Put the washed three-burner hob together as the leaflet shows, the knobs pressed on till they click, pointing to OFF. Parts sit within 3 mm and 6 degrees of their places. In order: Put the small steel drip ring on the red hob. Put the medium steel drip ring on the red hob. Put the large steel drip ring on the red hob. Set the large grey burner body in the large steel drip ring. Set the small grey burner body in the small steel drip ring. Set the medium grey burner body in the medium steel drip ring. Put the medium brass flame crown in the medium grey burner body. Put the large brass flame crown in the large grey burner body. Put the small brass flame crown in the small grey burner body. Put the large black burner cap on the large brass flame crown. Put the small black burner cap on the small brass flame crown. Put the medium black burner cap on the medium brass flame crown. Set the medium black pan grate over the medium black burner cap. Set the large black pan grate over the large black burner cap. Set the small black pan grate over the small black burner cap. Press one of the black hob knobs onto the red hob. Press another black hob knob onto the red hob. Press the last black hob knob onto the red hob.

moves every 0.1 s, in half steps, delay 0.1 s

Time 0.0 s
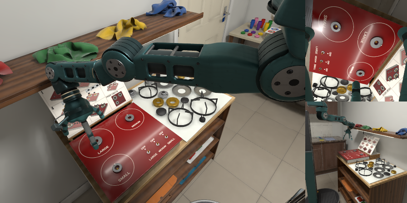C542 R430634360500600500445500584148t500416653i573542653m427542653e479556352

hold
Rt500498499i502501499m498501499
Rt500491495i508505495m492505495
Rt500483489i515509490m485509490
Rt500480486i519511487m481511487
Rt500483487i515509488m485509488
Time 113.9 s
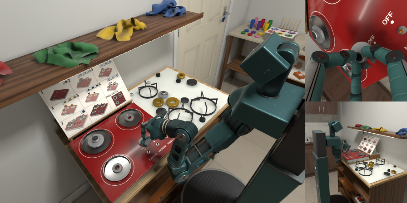C542 R480668375443580518551552432014t500492647i516509652m483510651e518696351

R501458502e500458500
R501448502e493448498
R500446500e492446496
R500448500e495448497
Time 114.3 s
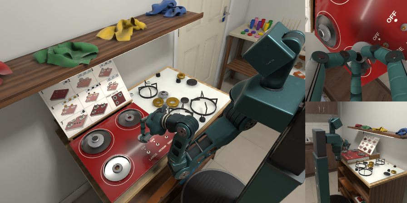C542 R481657375443580519551552432014t500492647i516509652m483510651e517686351

R502454499e500454500
R502456499e500456500
R500456500e500456500
R500454500e500456500
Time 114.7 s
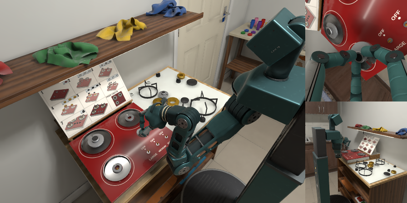C542 R481649375443580518551552432014t500492647i516509652m483510651e517676350

R500454500e500454500
R500456500e500456500
R501456502e500456500
R501454502e500454500
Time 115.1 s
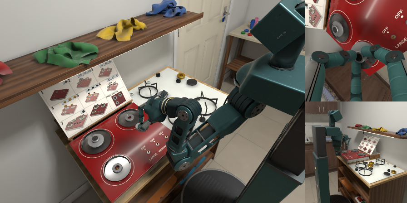C542 R481640375443580518551552432014t500492647i516509652m483510651e517667350

R500452500e500454500
R500454500e500454500
R500454500e500456500
R500456500e500456500
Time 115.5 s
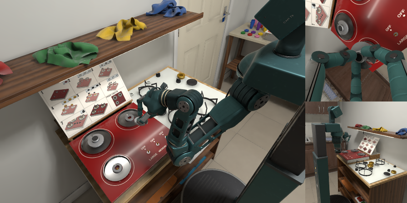C542 R481629375443580518551552432014t500492647i516509652m483510651e517657350

R500458500e500458500
R500458500e500458500
R500456500e500458500
R503456500e500456500
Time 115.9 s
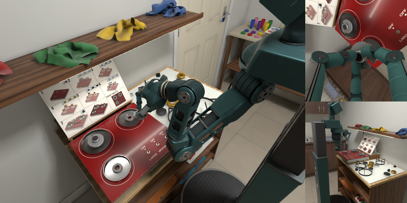C542 R480620375443580518551552432014t500492647i516509652m483510651e517649350

R503456500e500456500
R500458500e503458500
R500464500e507466502
R500476500e508476504
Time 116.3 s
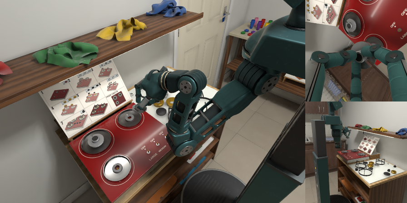C542 R481612375443580518551552432014t500492647i516509652m483510651e518640351

R500486500e504486502
hold
hold
hold
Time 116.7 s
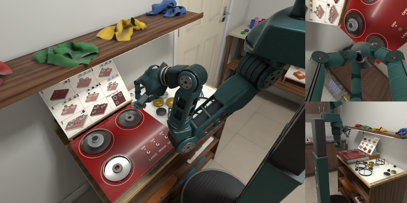C542 R481610375443580518551552432014t500492647i516509652m483510651e519639351

hold
hold
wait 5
R500496500
R497484500498502504500
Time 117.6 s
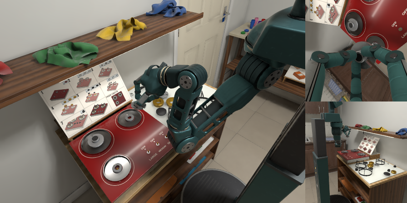C542 R480609375443580518551552432014t500492647i516509652m483510651e518639351

R496478501498504504500
R497504503506506501500
R502542506513506494500
R506578511521504488500
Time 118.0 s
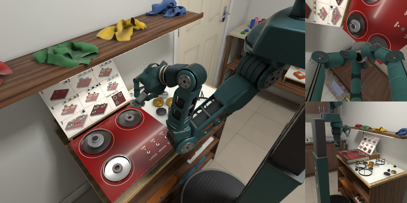C542 R480613376445580525549555433014t500492647i516509652m483510651e521641350

R504594517527502485500
R485600520530498486500
R465598521527496488500
R450594518519494492500
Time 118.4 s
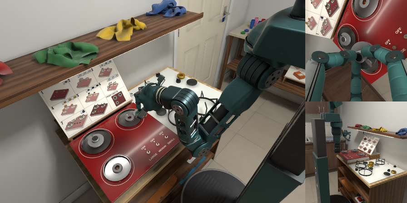C542 R476633381452578540556562445014t500492647i516509652m483510651e539657358

R443590513511492494500
R445590509505490496500
R451594510502490496500
R462598508497490497500
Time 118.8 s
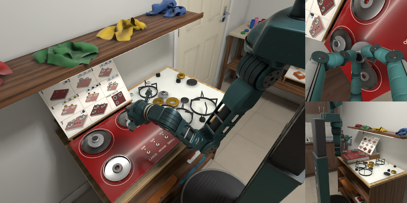C542 R467650382453578540561562451014t500492647i516509652m483510651e549663365

R471598506495492497500
R481592505493494495500
R488580505495496497500
R495562504496496498500
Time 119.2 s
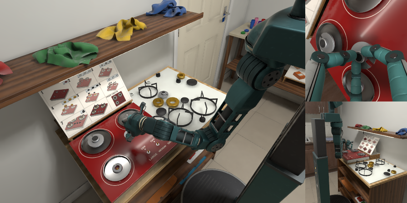C542 R462672384454582535565558451014t500492647i516509652m483510651e556666369

R501546502
R503524500
hold
hold
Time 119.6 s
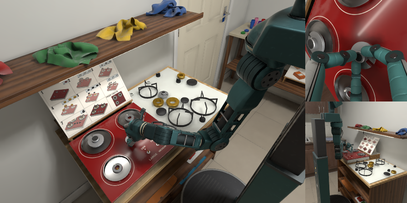C542 R462676384454582534566558452014t500492647i516509652m483510651e559667370

hold
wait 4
R499500498500498500500
R497502497501492502500
R498504494501488502500
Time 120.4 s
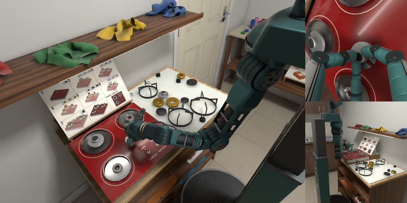C542 R462676383452581533567558454014t500492647i516509652m483510651e559667370

R499506493501488502500
R499504496
R499506498
R500510500
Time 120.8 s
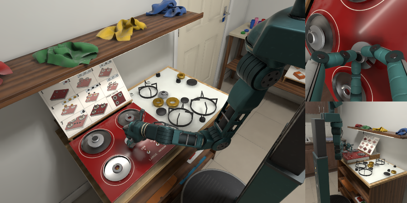C542 R461677382450581531569559457014t500492647i516509652m483510651e561668370

R500512500
R500512500
R500510500
R500510500
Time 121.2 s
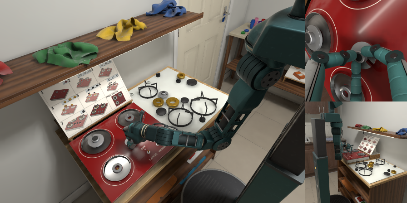C542 R461680382450581531569559457014t500492647i516509652m483510651e562668371

R500510500
R500508500
hold
hold
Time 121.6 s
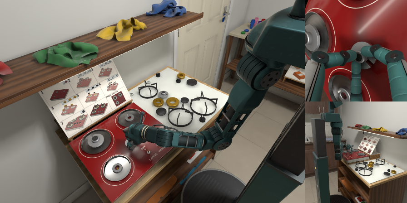C542 R461681382450581531569559457014t500492647i516509652m483510651e562668371

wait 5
Rt500499501i486492493m514492493
Rt500494502i493496496m508496496
Rt500486505i501501500m499501500
Rt500484505i506503501m495503501
Ri506503501m494503501
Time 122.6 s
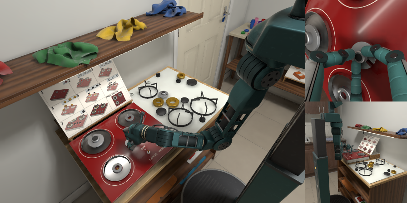C542 R461681382450581531569559457022t500483650i518510652m482510652e562668371

Ri506503501m495503501
Ri506503501m495503501
Rm495503501
hold
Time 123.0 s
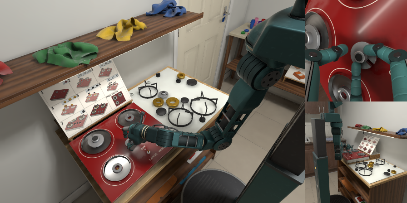C542 R461681382450581531569559457034t500475653i522513652m478513652e562668371

Ri504503502m496503502
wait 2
R501488502t500495500i508505502m492505502
R500472503500502500500t500489500i515508501m486508501
R494460508496508498500t500485500i517510500m484509500
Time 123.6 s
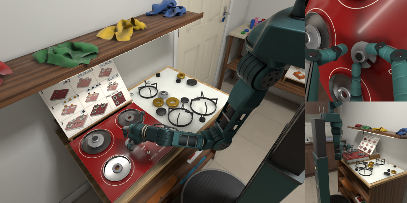C542 R461678382450581531568559457047t500470653i529517654m471517654e562668371

R489460512491516492500t500488500i509505499m491505499
R487456516485524489500i503502499m497502499
R487452516483528486500
R491452510479528484500i499499500
